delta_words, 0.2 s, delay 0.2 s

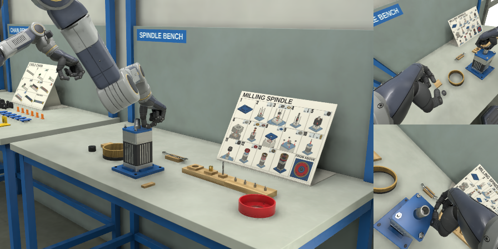R -128 373 1561, -1 100 0, 56 1 83, 0, tips 17 36 106, 19 56 108, 6 45 64, -10 41 58, -22 41 52. L -459 230 1775, 18 94 -29, -86 1 -51, 8, tips 18 -30 106, 18 -64 108, 6 -44 74, -10 -40 66, -21 -39 59. Base. Camera 1382, 0 22 98, 100 -1 0

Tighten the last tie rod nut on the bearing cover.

R left 1 up 1 ccw 2 open 5t500495500i500505500m500499501r501499501l500499501 L away 1 open 1t500500500i499500500m500500500r500500499l500500500 B500500500
